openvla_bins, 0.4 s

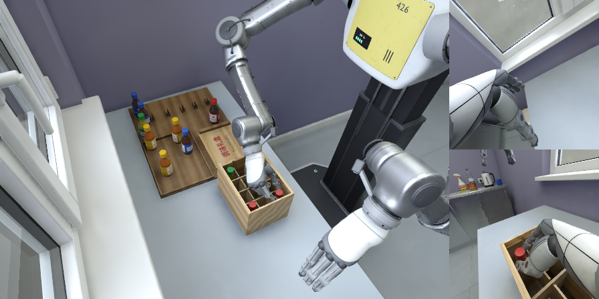R 167 140 989, 62 67 41, -36 71 -61, 14, tips 15 30 134, 16 71 136, 7 48 68, -11 47 60. L 214 225 640, 0 65 76, 81 -44 38, 104, tips 9 10 133, 25 -112 135, 7 -113 135, -11 -113 131. Base. Camera 964, 0 -65 -76

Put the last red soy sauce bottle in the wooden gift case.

128 101 96 128 128 128 37 128 128 128 128 128 128 127 128 134 128 126 135 128 128 128 128 128 128 255 128 128 128 128 128 128 128 128 128 128 128 128 128 128 128
